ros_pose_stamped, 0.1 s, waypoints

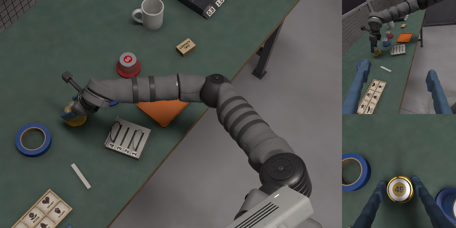R 729 -259 866, 50 2 -87, 4 -100 0, 55. L 379 109 1105, 27 -84 -47, -92 -9 -37, 124. Camera 110 293 2447, 19 -40 -90, -86 -50 4
right_pose: {position: {x: 0.7289, y: -0.2594, z: 0.8658}, orientation: {x: -0.966, y: -0.020, z: -0.258, w: 0.005}}
right_gripper: {position: 0.0548}
left_pose: {position: {x: 0.3793, y: 0.1094, z: 1.1051}, orientation: {x: 0.567, y: -0.643, z: 0.471, w: 0.208}}
left_gripper: {position: 0.1240}

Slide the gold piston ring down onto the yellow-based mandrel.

right_pose: {position: {x: 0.7289, y: -0.2594, z: 0.8418}, orientation: {x: -0.966, y: -0.020, z: -0.257, w: 0.005}}
right_gripper: {position: 0.0526}
left_pose: {position: {x: 0.3794, y: 0.1094, z: 1.1051}, orientation: {x: 0.567, y: -0.643, z: 0.471, w: 0.208}}
